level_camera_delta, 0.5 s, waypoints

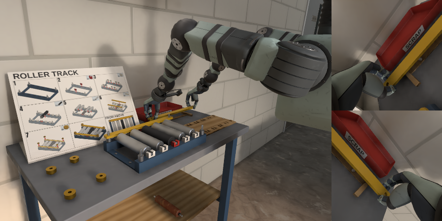R 150 336 1180, 0 100 -1, -70 1 71, 18, tips 13 24 104, 19 55 105, 5 55 105, -8 34 48. L -52 337 981, 0 100 -1, 70 -1 -72, 18, tips 12 -23 104, 18 -53 105, 4 -53 105, -8 -34 48. Base. Camera 375, 1 29 96, 100 -2 0

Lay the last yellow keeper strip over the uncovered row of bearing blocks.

R501467500500500500485t503530486i498483494m499483492r500500500 L500468499500500500485t504469487i499517493m500516493r500499498 B500500500
